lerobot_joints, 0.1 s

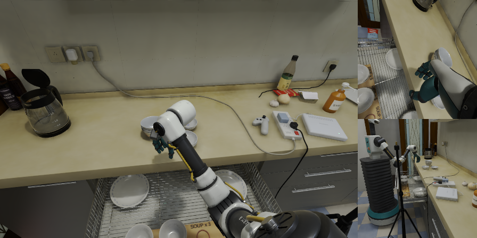R joints 22 22 114 28 -107 2, 465 -303 956, -20 -2 -98, 96 17 -20, 46, tips 15 16 124, 21 77 125, 4 77 125, -13 78 121, -28 80 109. Torso joints 373. Base. Head -38 37. Camera 71 -58 1487, 62 -49 -62, -61 -79 1
{"j1.pos": 21.8, "j2.pos": 21.7, "j3.pos": 113.5, "j4.pos": 27.9, "j5.pos": -106.7, "j6.pos": 1.8, "grip.pos": 48, "thumb_x.pos": 15.1, "thumb_y.pos": 16.4, "thumb_z.pos": 124.4, "index_x.pos": 20.7, "index_y.pos": 77.1, "index_z.pos": 125.1, "middle_x.pos": 4.2, "middle_y.pos": 77.3, "middle_z.pos": 124.8, "ring_x.pos": -12.5, "ring_y.pos": 77.7, "ring_z.pos": 121.4, "little_x.pos": -27.7, "little_y.pos": 79.6, "little_z.pos": 109.4, "t1.pos": 372.8, "forward.pos": 0.0, "left.pos": 0.0, "turn_left.pos": 0.0, "pan.pos": -37.9, "tilt.pos": 36.9}

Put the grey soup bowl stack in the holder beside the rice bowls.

{"j1.pos": 25.8, "j2.pos": 20.3, "j3.pos": 110.0, "j4.pos": 26.4, "j5.pos": -107.7, "j6.pos": -10.1, "grip.pos": 48, "thumb_x.pos": 15.2, "thumb_y.pos": 16.2, "thumb_z.pos": 124.4, "index_x.pos": 20.5, "index_y.pos": 77.7, "index_z.pos": 125.1, "middle_x.pos": 4.2, "middle_y.pos": 77.3, "middle_z.pos": 124.8, "ring_x.pos": -12.5, "ring_y.pos": 77.7, "ring_z.pos": 121.4, "little_x.pos": -27.7, "little_y.pos": 79.7, "little_z.pos": 109.4, "t1.pos": 372.8, "forward.pos": 0.0, "left.pos": 0.2, "turn_left.pos": 0.0, "pan.pos": -37.8, "tilt.pos": 36.9}
